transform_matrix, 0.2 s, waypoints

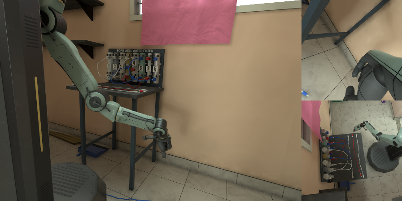R 353 -536 363, 3 -24 -97, 99 12 0, 15, tips 22 32 129, 23 80 130, 8 53 89, -13 48 80. Base. Camera -565 -648 887, 95 23 -20, 24 -97 5
matrix: -0.112 0.993 0.031 0.353 0.964 0.117 -0.239 -0.536 -0.241 0.003 -0.971 0.363; gripper: 0.015; thumb: 0.022 0.032 0.129; index: 0.023 0.080 0.130; middle: 0.008 0.053 0.089; ring: -0.013 0.048 0.080
base: 0.000 0.000 0.000

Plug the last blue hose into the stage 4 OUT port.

matrix: -0.112 0.993 0.032 0.353 0.964 0.116 -0.240 -0.536 -0.242 0.004 -0.970 0.345; middle: 0.007 0.053 0.090
